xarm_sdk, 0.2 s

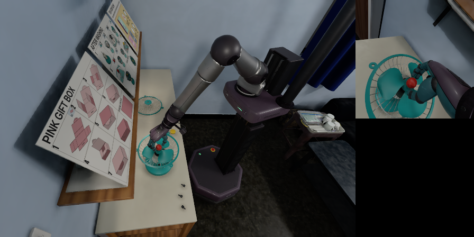R 579 40 182, -1 1 -100, 99 16 -1, 39, tips 14 20 124, 23 74 125, 7 74 125, -10 41 64, -22 40 57. Base. Camera 730 540 957, -30 -62 -73, -93 37 8
arm.set_servo_cartesian([579.1, 40.4, 182.0, -179.6, -0.9, 99.3])
arm.set_gripper_position(345)
arm.move_thumb(14.3, 19.9, 123.8)
arm.move_index(23.4, 73.7, 125.2)
arm.move_middle(6.6, 73.9, 125.1)
arm.move_ring(-9.8, 41.2, 63.8)
arm.move_little(-21.8, 39.9, 56.8)
base.move(0.0, 0.0, 0.0)

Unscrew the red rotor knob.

arm.set_servo_cartesian([580.5, 40.2, 183.3, -179.9, 0.1, 69.3])
arm.move_thumb(14.6, 20.6, 123.9)
arm.move_index(23.3, 73.8, 125.1)
arm.move_middle(6.6, 74.1, 125.1)
arm.move_ring(-9.8, 41.2, 65.8)
arm.move_little(-21.8, 39.9, 58.8)
base.move(-0.1, 0.2, 0.0)
